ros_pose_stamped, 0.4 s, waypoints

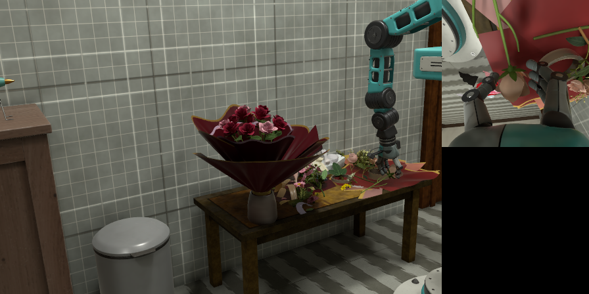R 387 -48 52, 3 -22 -97, 100 -7 4, 47, tips 0 -34 122, 19 24 123, 0 28 123, -19 28 123. Camera -714 1235 604, 86 -43 -25, -46 -89 -6
pose: {position: {x: 0.3867, y: -0.0477, z: 0.0523}, orientation: {x: 0.730, y: 0.674, z: -0.067, w: 0.091}}
gripper: {position: 0.0472}
thumb: {thumb_x: 0.0000, thumb_y: -0.0337, thumb_z: 0.1220}
index: {index_x: 0.0193, index_y: 0.0235, index_z: 0.1229}
middle: {middle_x: 0.0000, middle_y: 0.0283, middle_z: 0.1229}
ring: {ring_x: -0.0193, ring_y: 0.0280, ring_z: 0.1234}

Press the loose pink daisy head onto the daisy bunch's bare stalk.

pose: {position: {x: 0.3848, y: -0.0762, z: 0.0437}, orientation: {x: 0.738, y: 0.669, z: -0.049, w: 0.075}}
gripper: {position: 0.0323}
thumb: {thumb_x: 0.0000, thumb_y: -0.0297, thumb_z: 0.1220}
index: {index_x: 0.0193, index_y: 0.0244, index_z: 0.1229}
middle: {middle_x: 0.0000, middle_y: 0.0248, middle_z: 0.1224}
ring: {ring_x: -0.0193, ring_y: 0.0250, ring_z: 0.1235}
